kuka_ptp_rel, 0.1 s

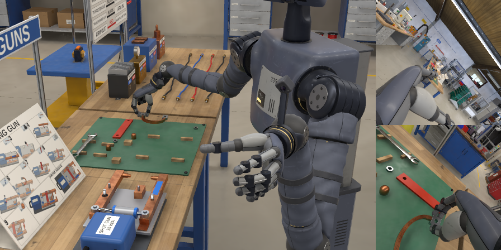R joints -17 49 54 59 64 -60 -39, 286 -785 54, 4 -2 -100, 91 -41 4, 16, tips 15 29 125, 24 60 125, 6 60 125, -10 43 56, -22 42 51. L joints 20 21 31 141 -6 -74 94, 462 488 501, 100 7 4, 8 -99 -11, 96, tips 15 12 123, 21 -106 124, 4 -106 125, -13 -107 122, -28 -104 102. Torso joints 775. Base. Camera 737 1124 872, -30 -86 -41, -94 33 -1

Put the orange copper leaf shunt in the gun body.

R: PTP_REL {A1 -0.05, A2 0.01, A3 0.07, A4 0.06, A5 0.00, A6 -0.06, A7 0.03}
R: GRIP(1.5)
